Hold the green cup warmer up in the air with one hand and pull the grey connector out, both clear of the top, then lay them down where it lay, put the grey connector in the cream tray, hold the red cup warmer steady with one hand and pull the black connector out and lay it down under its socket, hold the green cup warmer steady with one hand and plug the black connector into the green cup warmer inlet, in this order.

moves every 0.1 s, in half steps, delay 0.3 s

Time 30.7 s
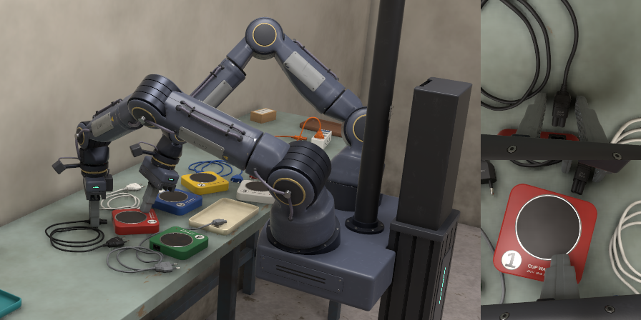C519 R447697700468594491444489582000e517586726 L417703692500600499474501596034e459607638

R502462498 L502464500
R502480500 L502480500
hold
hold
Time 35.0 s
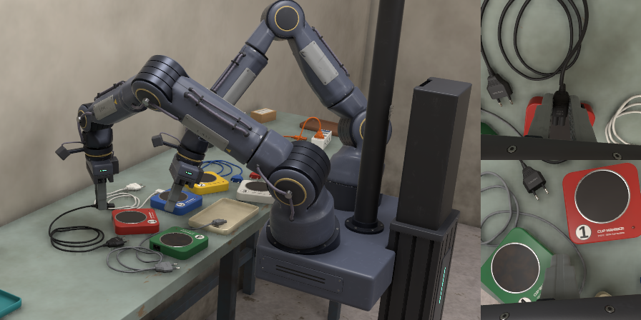C519 R466687679469594486482508598000e528571710 L424688683505600503463499593018e464592626

R502500500 L570510416503458494500
R502498500500500500500 L568520418501460494500
R502498500 L563528423501464494500
L552526440500472496500
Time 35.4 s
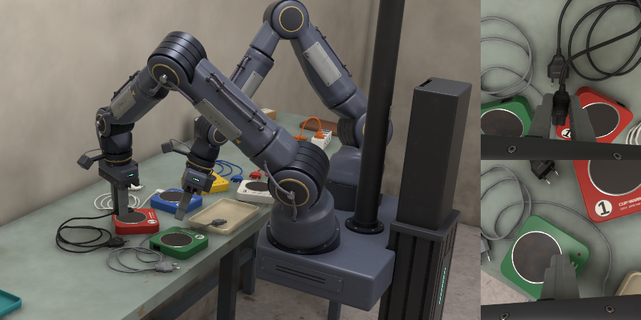C519 R471689673469594484493514599000e529570705 L439684665506600507436498577018e473578612

L536518461500480498500
L518510482
hold
L502500500500500500500
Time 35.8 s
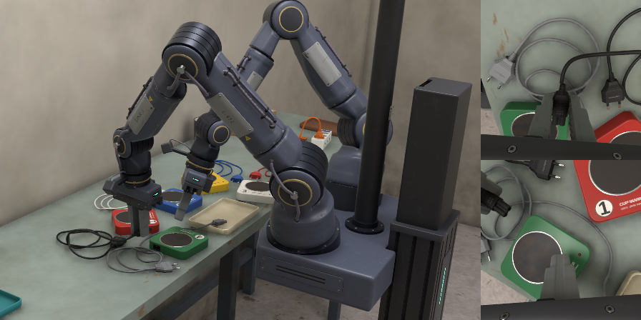C519 R471689673469594484493514599000e528570704 L452690649507599510418500557018e480572603

L502498500
hold
hold
hold
